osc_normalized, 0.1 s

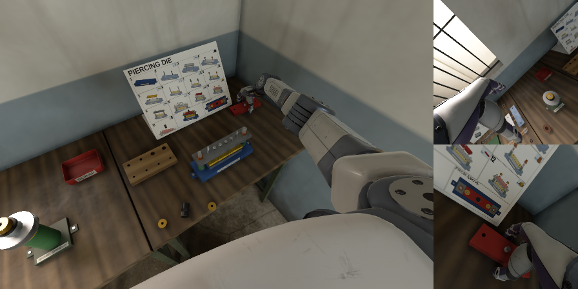R 723 -458 865, 0 0 -100, 100 9 0, 70, tips 15 4 125, 24 89 126, 6 89 125, -10 40 66, -22 39 60. L 357 514 1380, 0 0 -100, -100 0 0, 96, tips 15 12 123, 21 -106 124, 4 -106 125, -13 -107 122, -28 -104 102. Base. Head -24 53. Camera 117 -30 1514, 55 -24 -80, -41 -91 0

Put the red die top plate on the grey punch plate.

[0.000, 0.000, 0.000, 0.000, 0.000, 0.000, -0.29, 0.000, 0.012, 0.000, 0.000, -0.013, 0.000, 0.000, -0.016, 0.000, 0.000, 0.000, 0.000, 0.000, 0.000, 0.000, 0.000, 0.000, 0.000, 0.000, 0.000, 0.000, -1.00, 0.000, 0.000, 0.000, 0.000, 0.000, 0.000, 0.000, 0.000, 0.000, 0.000, 0.000, 0.000, 0.000, 0.000, 0.000, 0.000, 0.000, 0.000, 0.000, 0.000]
